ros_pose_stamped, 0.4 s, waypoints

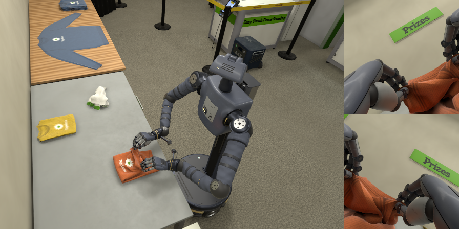R 555 -59 873, 85 24 -47, 46 9 88, 0, tips 18 48 121, 21 59 126, 3 54 125, -13 50 121, -27 53 110. L 558 75 873, 84 -27 -47, -46 11 -88, 0, tips 20 -48 120, 23 -62 126, 4 -56 124, -12 -53 122, -28 -56 109. Base. Camera 807 787 2026, -35 -63 -69, -91 42 8
right_pose: {position: {x: 0.5554, y: -0.0592, z: 0.8729}, orientation: {x: 0.531, y: 0.673, z: 0.416, w: 0.303}}
right_gripper: {position: 0.0000}
right_thumb: {thumb_x: 0.0177, thumb_y: 0.0475, thumb_z: 0.1207}
right_index: {index_x: 0.0211, index_y: 0.0591, index_z: 0.1260}
right_middle: {middle_x: 0.0032, middle_y: 0.0543, middle_z: 0.1248}
right_ring: {ring_x: -0.0125, ring_y: 0.0503, ring_z: 0.1213}
right_little: {little_x: -0.0274, little_y: 0.0530, little_z: 0.1096}
left_pose: {position: {x: 0.5582, y: 0.0754, z: 0.8731}, orientation: {x: -0.518, y: 0.683, z: -0.422, w: 0.297}}
left_gripper: {position: 0.0000}
left_thumb: {thumb_x: 0.0196, thumb_y: -0.0483, thumb_z: 0.1200}
left_index: {index_x: 0.0226, index_y: -0.0619, index_z: 0.1264}
left_middle: {middle_x: 0.0037, middle_y: -0.0560, middle_z: 0.1239}
left_ring: {ring_x: -0.0122, ring_y: -0.0534, ring_z: 0.1216}
left_little: {little_x: -0.0281, little_y: -0.0556, little_z: 0.1093}
base: {forward: 0.0000, left: 0.0000, turn_left: 0.000}

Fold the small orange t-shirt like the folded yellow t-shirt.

right_pose: {position: {x: 0.5472, y: -0.0589, z: 0.8655}, orientation: {x: 0.515, y: 0.668, z: 0.426, w: 0.327}}
right_thumb: {thumb_x: 0.0189, thumb_y: 0.0687, thumb_z: 0.1090}
right_index: {index_x: 0.0198, index_y: 0.0384, index_z: 0.1171}
right_middle: {middle_x: 0.0042, middle_y: 0.0469, middle_z: 0.1211}
right_little: {little_x: -0.0274, little_y: 0.0520, little_z: 0.1097}
left_pose: {position: {x: 0.5502, y: 0.0752, z: 0.8649}, orientation: {x: -0.501, y: 0.678, z: -0.432, w: 0.320}}
left_thumb: {thumb_x: 0.0194, thumb_y: -0.0676, thumb_z: 0.1098}
left_index: {index_x: 0.0202, index_y: -0.0403, index_z: 0.1180}
left_middle: {middle_x: 0.0047, middle_y: -0.0490, middle_z: 0.1209}
left_ring: {ring_x: -0.0122, ring_y: -0.0524, ring_z: 0.1216}
left_little: {little_x: -0.0271, little_y: -0.0546, little_z: 0.1093}
base: {forward: -0.0002, left: 0.0000, turn_left: 0.000}
